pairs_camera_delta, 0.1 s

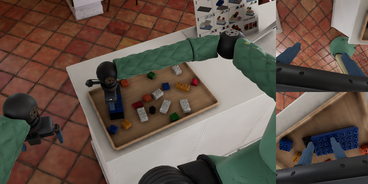R -119 50 1188, 0 60 80, -13 -79 60, 45. L -318 171 875, -1 60 80, 97 -20 16, 110. Base. Camera 1033, 1 -60 -80

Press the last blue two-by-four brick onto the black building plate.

R: position x=+3 y=+17 z=-20 rotation rx=-0.1 ry=+3.6 rz=+5.4 grip=-8 | L: position x=+2 y=+0 z=-2 rotation rx=+0.1 ry=+0.0 rz=+0.0 | base forward=+0 left=+0 turn_left=+0.0
